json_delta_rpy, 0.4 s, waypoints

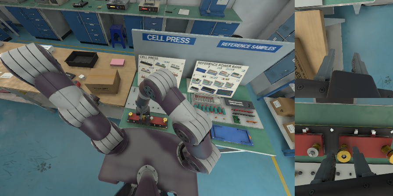R 285 90 912, 0 0 -100, -21 98 0, 37. L 269 411 989, 15 -10 -98, -96 23 -17, 39. Base. Camera 9 14 1639, 52 9 -85, 16 -99 0

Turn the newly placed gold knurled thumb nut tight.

{"right": {"position": {"x": 0.3, "y": 0.9, "z": 0.3}, "rotation": {"roll": 0.0, "pitch": 0.1, "yaw": 29.9}, "grip": 0.22}, "left": {"position": {"x": 0.2, "y": -0.3, "z": -0.8}, "rotation": {"roll": -0.1, "pitch": 0.2, "yaw": -0.3}}, "base": {"forward": 0.1, "left": 0.1, "turn_left": 0.0}}
